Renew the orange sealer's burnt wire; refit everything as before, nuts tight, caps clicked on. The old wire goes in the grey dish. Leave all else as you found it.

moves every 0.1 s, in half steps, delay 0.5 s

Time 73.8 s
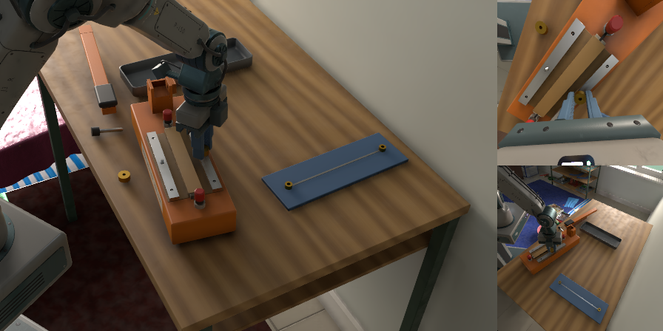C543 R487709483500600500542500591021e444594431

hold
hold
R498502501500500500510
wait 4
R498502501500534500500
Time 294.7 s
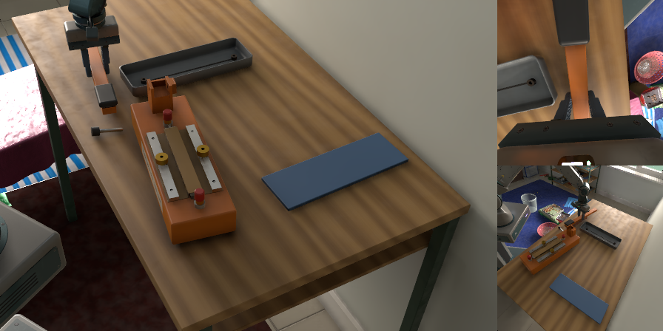C543 R423721562500600500405500468030e393611501

R500480503
R500456503
R501434502
R501406502500500497500
R504390499
R511390488502500496500
R525406471500500494500
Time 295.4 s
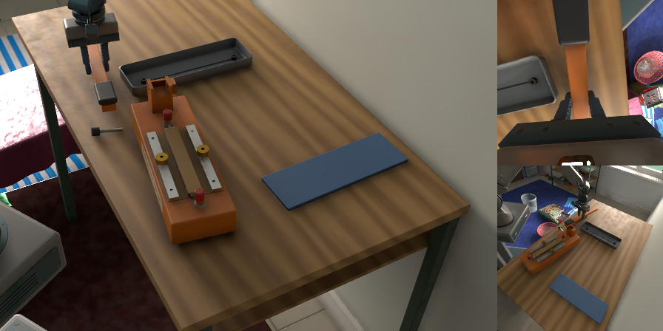C543 R423717562500600500405500468030e393609499

R541432446500500494500
R554456424500500494500
R568480404502502496500
R574492396502502496500
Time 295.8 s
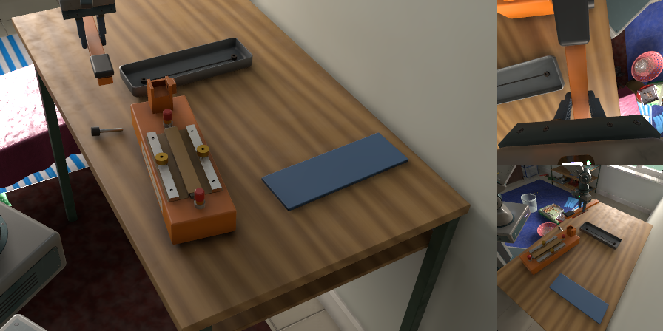C543 R424696561502600501405502468030e391601491

R577500394500500494500
R574500393499500493500
R576500392500500494500
R576500392500500494500
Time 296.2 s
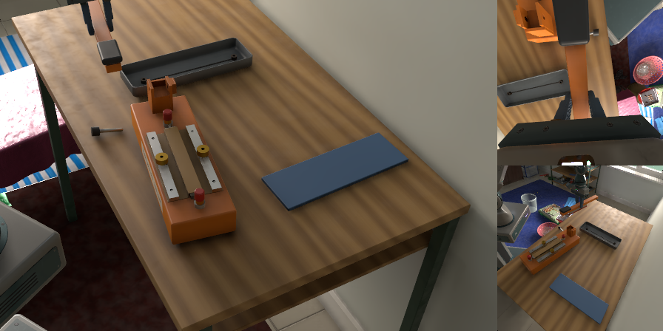C543 R434686547506600502406506468030e393591478

R576500392500500494500
R574500393500502494500
R574500393500502494500
R571500396500500494500
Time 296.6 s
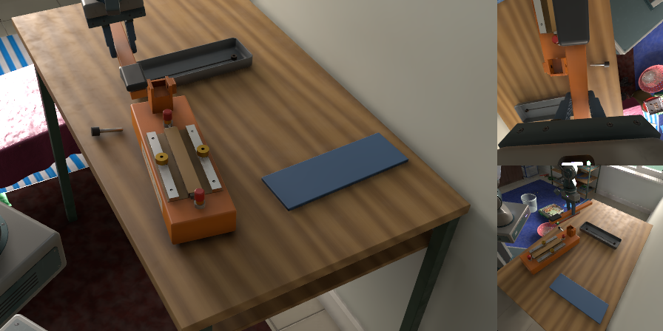C543 R449685524510599503406510468030e396585465

R563498408500500494500
R553498420
R539506438
R525514455500500497500
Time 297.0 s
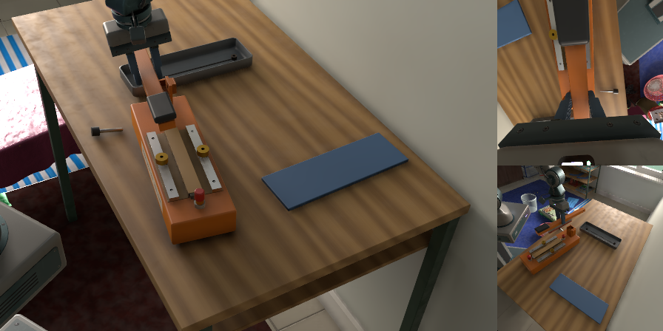C543 R466685499514599505406514468030e400582454

R509528477499500496500
R496540490
R497540500
R501528502
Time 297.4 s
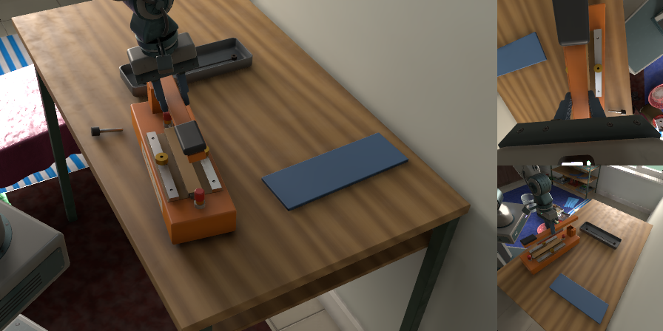C543 R478687484515599505406516468030e402580448

R501512502
hold
R495500504
hold
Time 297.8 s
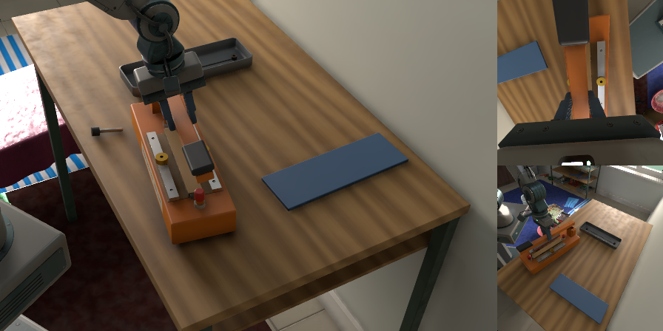C543 R478694481517598505407518468030e404581450

hold
hold
hold
R493498501
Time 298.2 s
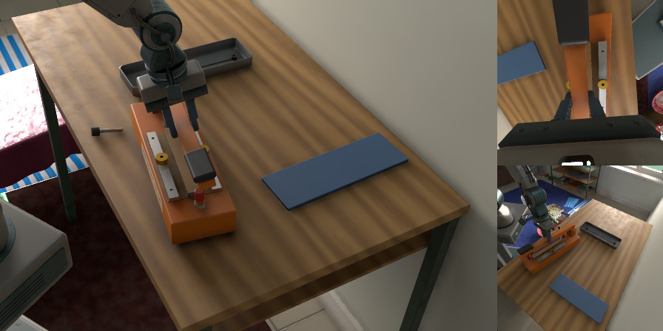C543 R479695481517598505407517468030e404582451

hold
hold
hold
hold
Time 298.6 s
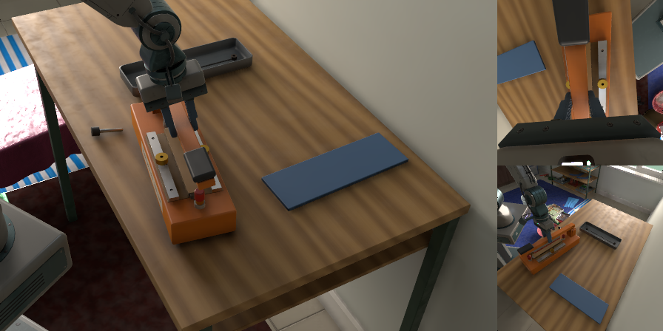C543 R479695481517598505407517468030e404582451

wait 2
R496504501
R494510500
R490512498500500500500
R487510498500500503500
R490506501496500514500
R494506502493500522500
